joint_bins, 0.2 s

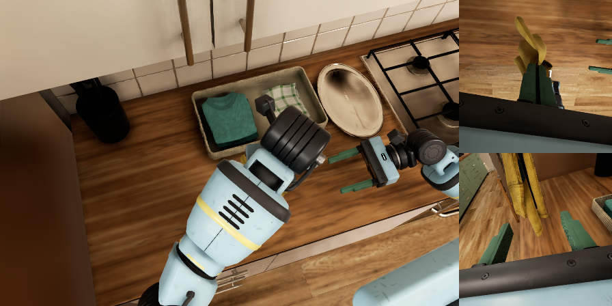R joints 68 34 -40 103 109 -58 -42, 490 -35 1138, 4 97 -25, 100 -4 -1, 70. L joints 143 31 -89 84 -69 103 -133, 487 161 1320, 20 -4 -98, -17 -99 0, 2. Torso joints 476. Base. Camera 265 317 1944, 40 -13 -91, -29 -96 1

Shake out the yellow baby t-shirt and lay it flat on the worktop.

128 128 128 128 128 128 128 163 128 128 128 128 128 128 128 0 128 128 128 128
